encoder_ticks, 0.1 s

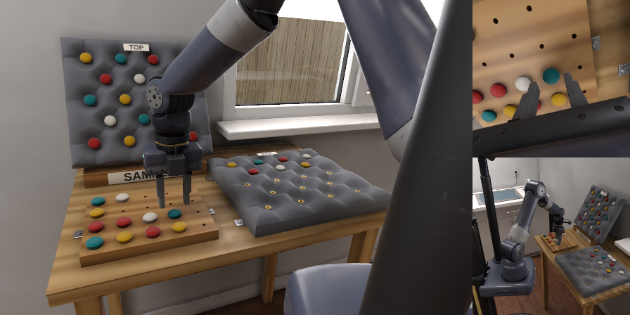R joints -53 44 84 0 52 32, 347 387 41, 0 0 -100, 36 -93 0, 41. Torso joints 542. Base. Camera -195 273 359, 93 -2 -37, -1 -100 5
1441,2551,3000,2050,2637,2410,41,542,0,0,2048

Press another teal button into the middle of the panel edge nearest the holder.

1441,2562,3002,2050,2625,2411,41,542,0,0,2048
